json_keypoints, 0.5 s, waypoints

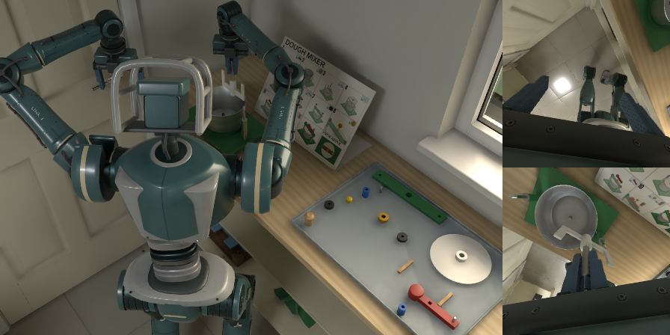R 564 -82 1101, 0 -1 -100, 0 -100 1, 11. L 357 218 1177, 0 0 -100, 0 -100 0, 110. Base. Camera -907 -292 2203, 68 7 -73, 10 -100 -1
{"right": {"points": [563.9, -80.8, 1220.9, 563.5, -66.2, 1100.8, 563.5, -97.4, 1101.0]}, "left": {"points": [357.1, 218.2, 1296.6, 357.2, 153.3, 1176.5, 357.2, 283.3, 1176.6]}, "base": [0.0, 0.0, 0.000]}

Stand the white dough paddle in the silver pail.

{"right": {"points": [602.5, -35.6, 1141.2, 603.0, -26.6, 1021.1, 603.2, -46.7, 1021.3]}, "left": {"points": [357.0, 218.3, 1296.6, 357.1, 153.3, 1176.6, 357.1, 283.3, 1176.6]}}
